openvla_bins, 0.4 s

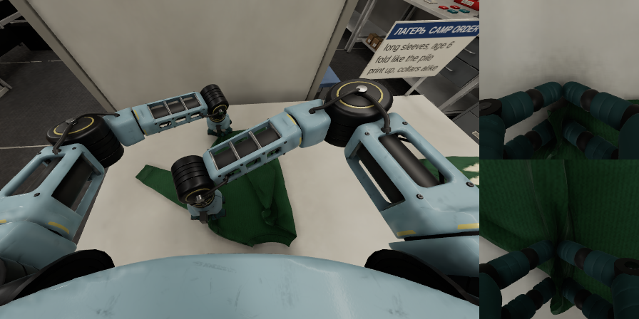R -87 155 478, -1 54 84, 100 -8 6, 0, tips 19 -10 129, 19 6 128, -19 7 128, -19 -8 128. L -82 -123 681, -4 22 97, 99 -9 6, 0, tips 18 10 127, 19 -5 126, -19 -8 127, -19 9 127. Base. Head 0 57. Camera 527, 0 -54 -84

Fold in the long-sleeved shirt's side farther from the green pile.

128 128 128 128 128 128 1 128 128 128 128 128 128 128 128 128 128 128 128 129 128 128 128 128 128 46 128 126 127 128 130 127 128 127 129 128 128 129 128 128 128 128 128
